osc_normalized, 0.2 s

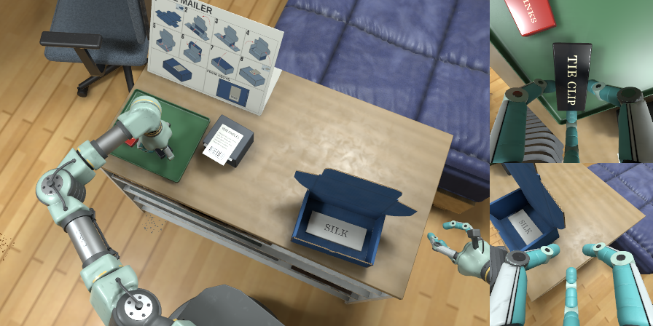R 653 -247 923, 28 67 -69, 67 -65 -36, 40, tips 0 -28 147, 24 14 147, -24 14 147. L 426 540 790, 0 0 -100, 95 30 0, 48, tips 0 33 146, 27 -16 146, -28 -15 146. Base. Camera 186 29 2052, 27 21 -94, 61 -79 0

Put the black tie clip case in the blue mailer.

[0.000, 0.000, 0.000, 0.000, 0.000, 0.000, 0.44, 0.000, 0.000, 0.000, 0.000, 0.000, 0.000, 0.000, 0.000, 0.000, -0.001, 0.001, 0.005, 0.000, 0.000, 0.000, 0.53, 0.000, 0.000, 0.000, 0.008, 0.010, 0.000, 0.000, 0.000, 0.000, 0.000, 0.000, 0.000]
